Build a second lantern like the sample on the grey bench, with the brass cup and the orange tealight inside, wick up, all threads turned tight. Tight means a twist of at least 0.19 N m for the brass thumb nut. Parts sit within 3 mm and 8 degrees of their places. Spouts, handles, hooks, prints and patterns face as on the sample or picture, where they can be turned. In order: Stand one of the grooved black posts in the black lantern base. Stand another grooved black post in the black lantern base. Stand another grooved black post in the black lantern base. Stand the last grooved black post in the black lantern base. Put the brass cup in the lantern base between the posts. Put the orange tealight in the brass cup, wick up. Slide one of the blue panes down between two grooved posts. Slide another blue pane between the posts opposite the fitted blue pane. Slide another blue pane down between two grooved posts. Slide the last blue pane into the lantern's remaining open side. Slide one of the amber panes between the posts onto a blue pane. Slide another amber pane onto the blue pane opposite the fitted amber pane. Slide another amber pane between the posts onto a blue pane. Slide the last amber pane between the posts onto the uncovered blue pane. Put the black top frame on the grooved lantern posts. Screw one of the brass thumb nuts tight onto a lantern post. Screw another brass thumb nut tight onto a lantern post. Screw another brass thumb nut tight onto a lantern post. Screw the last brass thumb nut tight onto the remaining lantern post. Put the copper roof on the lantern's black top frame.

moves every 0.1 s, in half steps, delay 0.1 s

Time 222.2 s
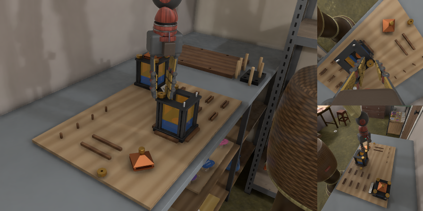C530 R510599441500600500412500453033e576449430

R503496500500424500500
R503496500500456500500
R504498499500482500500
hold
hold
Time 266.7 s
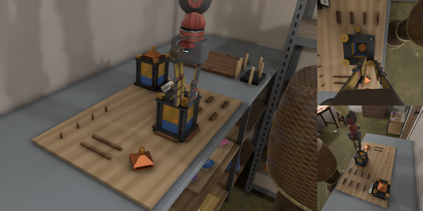C530 R526599430500600500577500436023e586443424

R503498500500612500500
R503498500502604499510
R503496500500570500500
R503496500500534500500
hold
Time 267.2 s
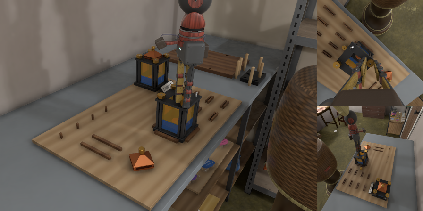C530 R526599430500600500515500401023e586443424

hold
hold
hold
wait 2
R503498500500454500500
R504498499500408500500
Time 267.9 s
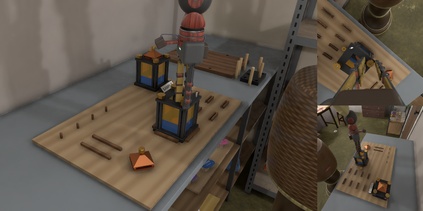C530 R526599430500600500517500401033e586443424

R504498499500384500500
R503496500500382500500
R503496500500382500500
R503496500498382501500
R503496500498382501500
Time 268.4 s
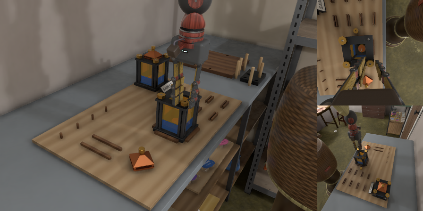C530 R526599430500600501592500462033e586443424

R503496500500382500500
R503496500500382500500
R503498500500382500500
R503498500500382500500
R503496500500382500500
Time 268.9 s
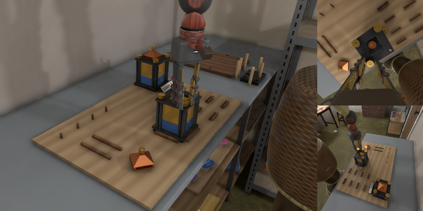C530 R526599430500600500580500561033e586444424

R503496500500384500500
R503496500500384500500
R503498500500382500500
R503496500500382500500
R503496500500382500500
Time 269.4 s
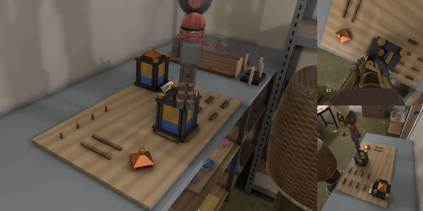C530 R526599430500600500488500599033e586443424

R503496500500382500500
R503498500500382500500
R503498500500382500500
R503496500500382500500
R503496500500382500500
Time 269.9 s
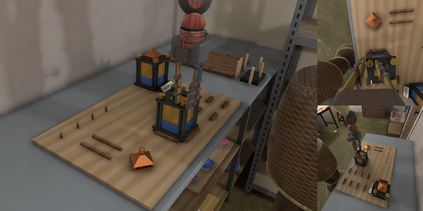C530 R526599430500600501408500540033e586443424

R504496499500384500500
R504496499500384500500
R503496500498382501500
R503498500498388501483
R503498500500418500500
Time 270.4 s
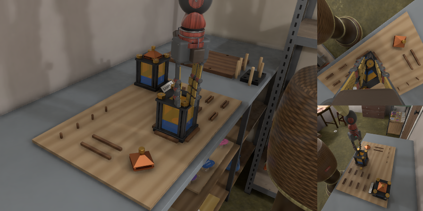C530 R526599430500600500419500442033e586443424

R503496500500454500500
R503496500500482500500
R503496500500494500500
hold
R503496500500508500500
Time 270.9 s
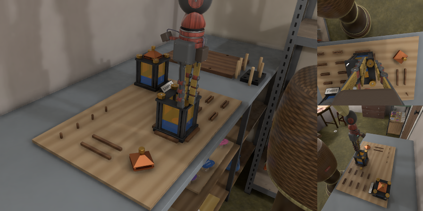C530 R526599430500600500440500420023e586443424

R503496500500544500500
R503496500500584500500
R503496500500606500490
R503496500500610500500
R503496500500610500500
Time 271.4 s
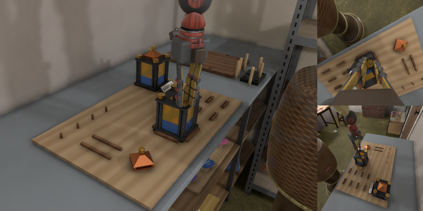C530 R526599430500600500406500466023e586443424

R503496500500610500500
R503496500500610500500
R503496500500610500500
R503496500500612500500
R503496500500612500500
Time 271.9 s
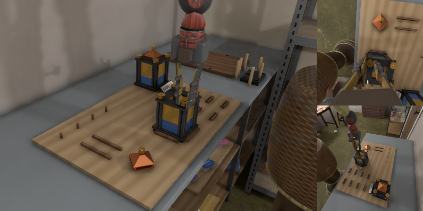C530 R526599430500600500419500558023e586443424

R503496500500610500500
R503496500502610499500
R503496500502610499500
R503496500500610500500
R503496500501610502500
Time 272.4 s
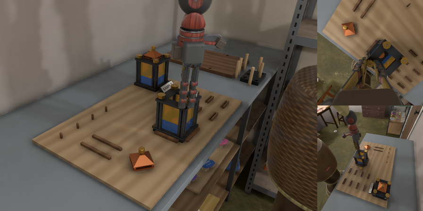C530 R526599430501600500503500600023e586443424

R503496500501612502500
R503496500501612502500
R503496500500610500500
R503496500500610500500
R503496500500610500500
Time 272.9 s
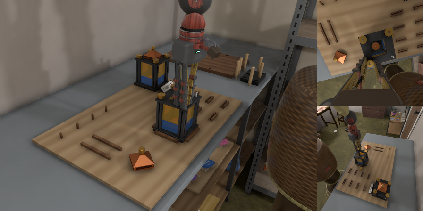C530 R526599430500600500585500553023e586443424

R503496500500610500500
R503496500500610500500
R503496500500612500500
R503496500502612499500
R503496500502610499500
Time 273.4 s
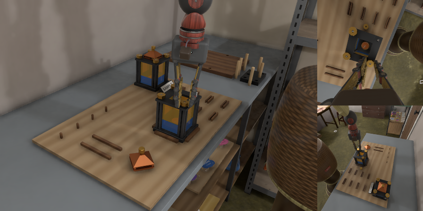C530 R526599430500600500591500459023e586443424

R503496500500610500500
R503496500500610500500
R503496500500604500510
R503496500500570500500
R503496500500532500500
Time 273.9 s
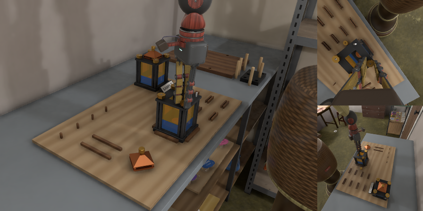C530 R526599430500600500522500402023e586444424

R503496500500510500500
hold
hold
hold
hold
R504498499500452500500
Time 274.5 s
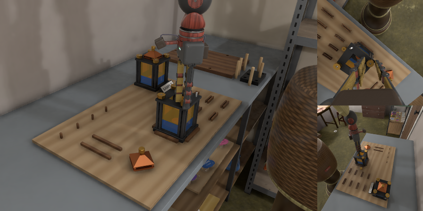C530 R526599430500600500514500401033e586444424

R504498499500406500500
R503496500500384500500
R503496500500382500500
R503496500498382501500
R503496500498382501500
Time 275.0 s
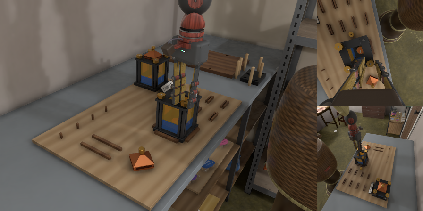C530 R526599430501600500583500444033e586444424

R503496500500382500500
R503498500500382500500
R503498500500382500500
R503496500500382500500
R503496500500382500500
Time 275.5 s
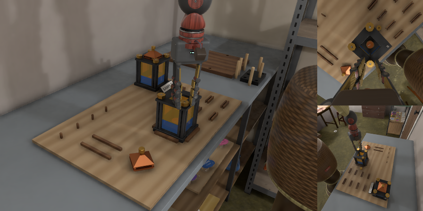C530 R526599430500600500590499543033e586444424

R503496500500382500500
R503496500500382500500
R503496500500382500500
R503498500500382500500
R503498500500382500500
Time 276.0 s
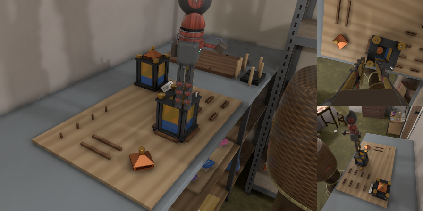C530 R526599430500600501508499600033e586444424

R503496500500382500500
R503496500500382500500
R503496500500382500500
R504498499500382500500
R503496500500382500500
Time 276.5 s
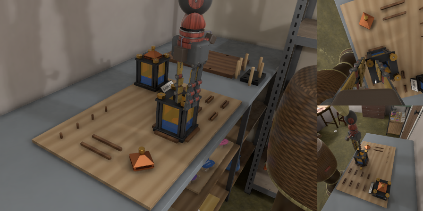C530 R526599430500600501418500557033e586443424

R503496500500382500500
R503496500500384500500
R504498499500384500500
R504498499500382500500
R503496500500388500483
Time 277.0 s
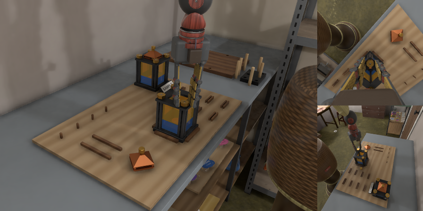C530 R526599430500600501409500459033e586443424

R503496500500418500500
R503496500500454500500
R503498500500480500500
hold
hold
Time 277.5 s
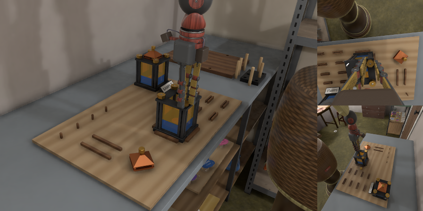C530 R526599430500600501441501419023e586443424

R503496500500508500500
R503496500500544500500
R503496500500584500490
R503496500500606500500
R503496500500610500500
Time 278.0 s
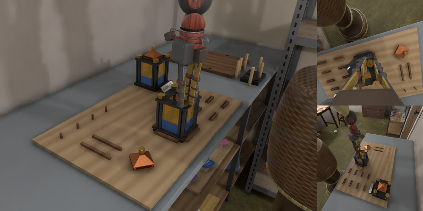C530 R526599430500600500415501447023e586444424

R503496500500612500500
R503496500500612500500
R503496500500610500500
R503496500501610502500
R503496500501612502500
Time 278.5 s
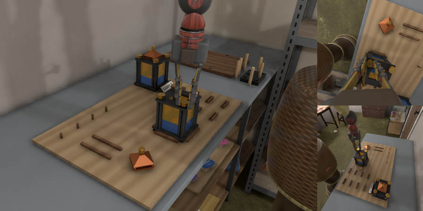C530 R526599430500600500409500541023e586444424

R503496500500612500500
R503496500500610500500
R503496500501610502500
R503496500500610500500
R503496500500612500500
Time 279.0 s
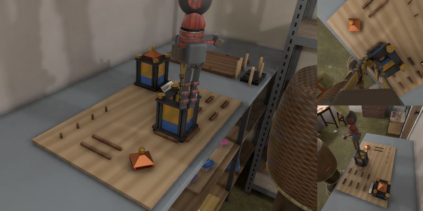C530 R526599430500600500483500599023e586444424

R503496500500612500500
R503496500500610500500
R503496500500610500500
R503496500500610500500
R503496500502612499500
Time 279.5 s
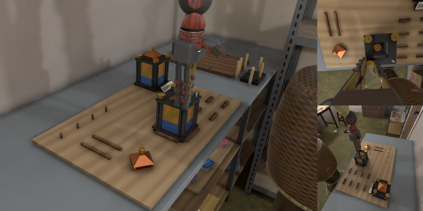C530 R526599430500600500572500569023e586444424

R503496500502612499500
R503496500502610499500
R503496500500610500500
R503496500500610500500
R503496500500612500500
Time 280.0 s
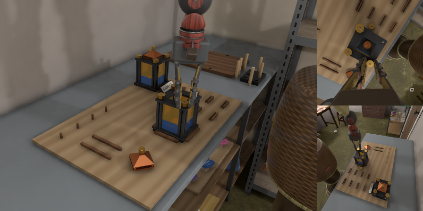C530 R526599430500600500598500479023e586444424

R503496500500612500500
R503496500500610500500
R503496500500610500500
R503496500500604500510
R503496500500570500500
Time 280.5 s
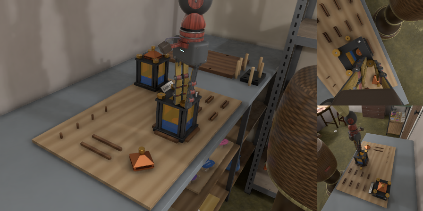C530 R526599430500600500537500407023e586444424

R503496500500532500500
R503496500500510500500
hold
hold
hold
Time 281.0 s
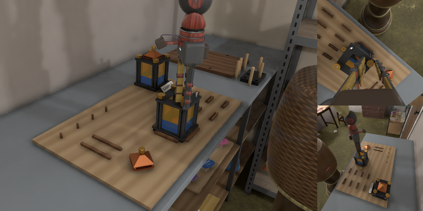C530 R526599430500600500514500401033e586444424

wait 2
R503498500500456500500
R503498500500414500500
R503496500500392500500
R504496499500390500500
R504496499500390500500
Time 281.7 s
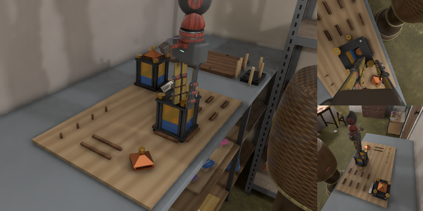C530 R526599430500600500573500432033e586444424

R504496499500390500500
R503496500500390500500
R503496500500390500500
R503498500500390500500
R503496500500390500500
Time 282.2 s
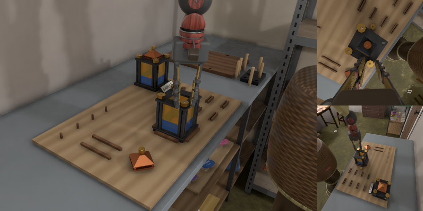C530 R526599430500600501598500522033e586444424

R503496500500390500500
R503496500500390500500
R503498500500390500500
R503498500500390500500
R503496500500390500500
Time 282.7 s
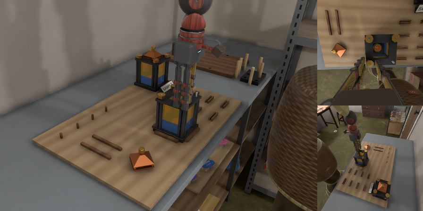C530 R526599430500600501537499593033e586444424

R503496500500390500500
R503496500500390500500
R503498500499390498500
R503498500500390500500
R503496500500390500500
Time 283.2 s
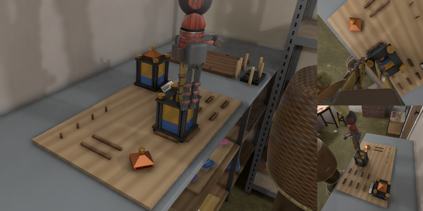C530 R526599430500600500444500583033e585444424

R503496500500390500500
R503496500500390500500
R503498500500390500500
R503496500500390500500
R503496500500390500500
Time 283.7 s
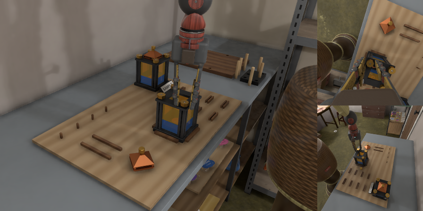C530 R526599430500600501400500500033e585444424

R503496500498390501500
R504496499498390501500
R504496499500396500500
R503498500500424500500
R502498499500456500500
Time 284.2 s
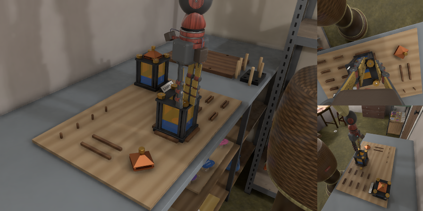C530 R526599430500600500437500423033e586444424

R503498500500482500500
R503496500
hold
R503496500500500500483
hold
hold
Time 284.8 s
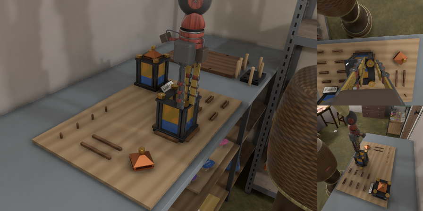C530 R526599430501600500443501418033e585444424

hold
hold
hold
hold
hold
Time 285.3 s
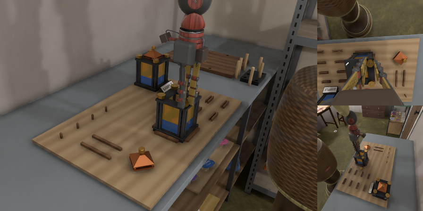C530 R526599430501600500443501418023e585444424

R504496499500508500500
R504496499500544500500
R504496499501584502500
R503496500501606502500
R503496500500610500500
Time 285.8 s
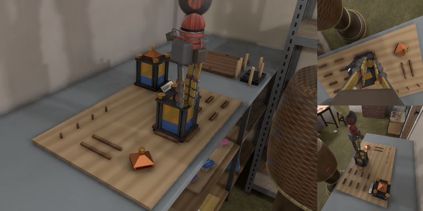C530 R526599430500600501411500454023e586444424

R503496500500612500500
R503496500500612500500
R503496500500612500500
R503496500500610500500
R503496500500610500500
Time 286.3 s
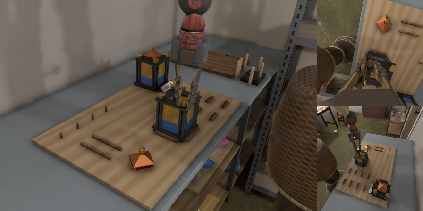C530 R526599430500600500412500548023e586444424

R503496500500612500500
R503496500501612502500
R503496500501612502500
R503496500500612500500
R503496500500612500500
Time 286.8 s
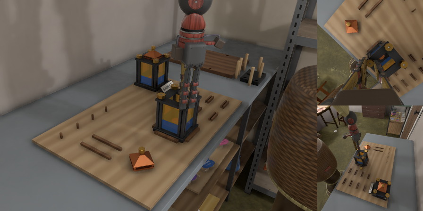C530 R526599430500600500492500600023e586444424

R503496500500610500500
R503496500500610500500
R503496500501612502500
R503496500500612500500
R503496500500612500500
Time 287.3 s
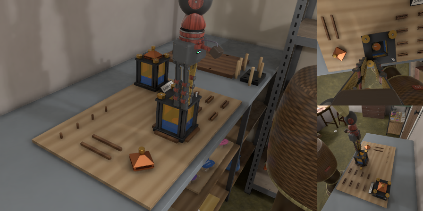C530 R526599430500600500578500562023e586444424

R503496500500610500500
R503496500502610499500
R503496500502612499500
R503496500500612500500
R503496500500612500500
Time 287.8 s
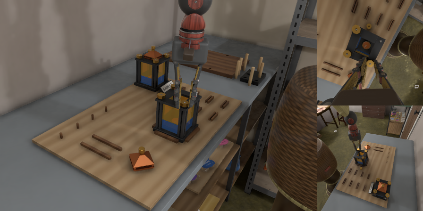C530 R526599430500600500595500470023e586444424

R503496500500612500500
R503496500500612500500
R503496500500610500500
R503496500500604500510
R503496500500570500500
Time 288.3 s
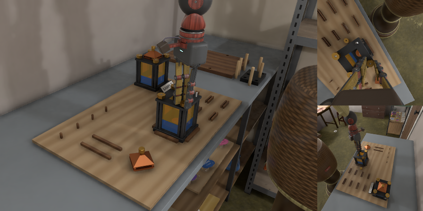C530 R526599430500600500529500404023e586444424

R503496500500532500500
R503496500500510500500
hold
hold
hold
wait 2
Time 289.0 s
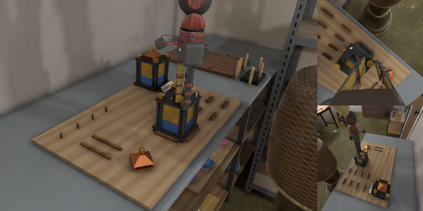C530 R526599430500600500514500401033e586444424

R504496499500456500500
R504496499500412500500
R503496500500390500500
R503498500500390500500
R503498500500390500500
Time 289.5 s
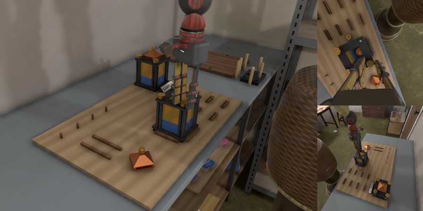C530 R526599430500600500573500432033e586444424

R503496500500390500500
R503496500500390500500
R503496500500390500500
R503498500500390500500
R503496500498390501500
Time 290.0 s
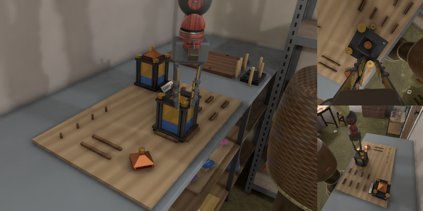C530 R526599430500600501597499522033e586444424

R503496500500390500500
R503496500500390500500
R503498500500388500500
R503498500500388500500
R503496500500390500500
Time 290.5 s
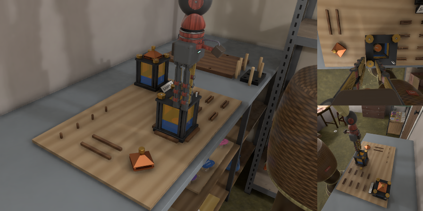C530 R526599430500600501535499593033e586444424

R503496500500390500500
R503496500500390500500
R504496499500390500500
R503496500500390500500
R503496500500390500500
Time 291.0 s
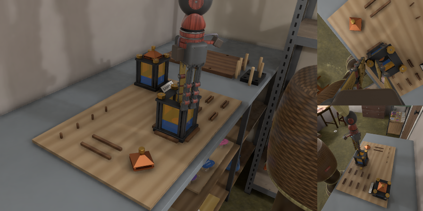C530 R526599430500600500443500582033e586444424

R503498500500390500500
R503498500500390500500
R503498500500390500500
R503496500500394500500
R503496500500422500500
